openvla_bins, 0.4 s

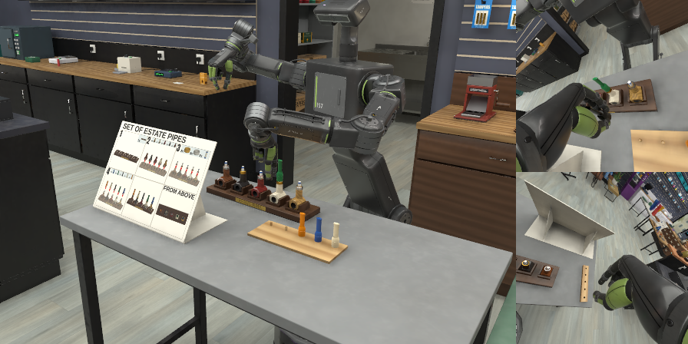R -134 -316 1747, 0 94 34, -83 19 -53, 6, tips 15 32 124, 15 62 125, 7 44 74, -10 40 66, -21 39 59. L 35 4 1440, 1 94 33, -20 32 -93, 11, tips 15 -33 124, 24 -58 125, 6 -60 125, -10 -43 56, -22 -42 51. Base. Camera 642, 1 -94 -34

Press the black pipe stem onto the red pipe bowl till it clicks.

128 128 128 128 128 128 15 128 128 128 128 128 128 128 128 128 128 128 128 128 128 128 109 70 169 130 138 129 1 128 128 128 128 128 128 128 128 128 128 128 128 128 128 128 128 128 128
